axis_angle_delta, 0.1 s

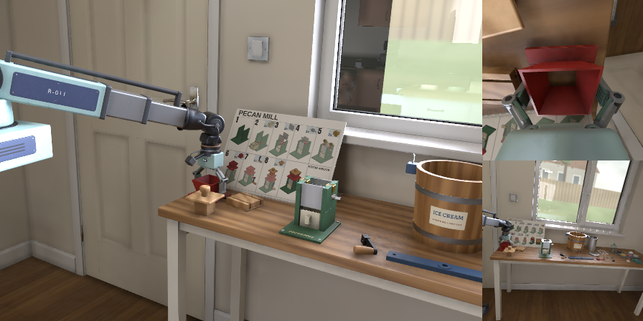R 564 -383 25, 0 0 -100, 21 98 0, 96. Base. Camera -742 -1102 540, 87 41 -26, 43 -90 3

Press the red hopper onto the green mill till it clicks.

position: 0.0 0.0 -0.5
base: 0.0 0.0 0.0
